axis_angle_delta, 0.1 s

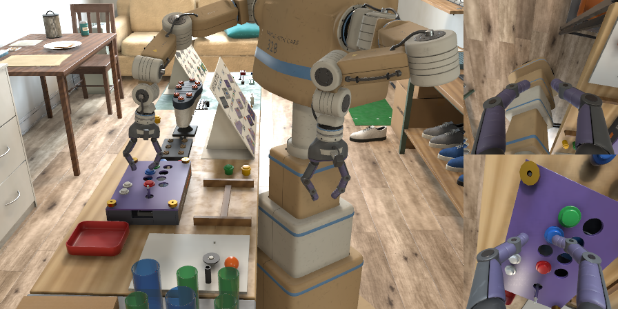R 504 -172 81, 13 -3 -99, -96 23 -13, 35, tips 0 -27 146, 0 25 144. L 245 369 162, 0 0 -100, 93 -37 0, 32, tips 0 24 146, 0 -24 147. Base. Camera 948 1130 749, -46 -78 -43, -86 51 -2

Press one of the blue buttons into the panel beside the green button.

right position: 0.0 0.0 -0.7; rotation: 0.17 -0.98 -0.06 0.3; gripper: 3.8; thumb: 0.0 0.0 0.0; index: 0.0 0.3 0.3
left position: 0.1 0.0 0.0; rotation: 0.01 1.00 -0.09 0.1; gripper: 3.2; index: 0.0 0.0 0.0
base: 0.0 0.0 0.0
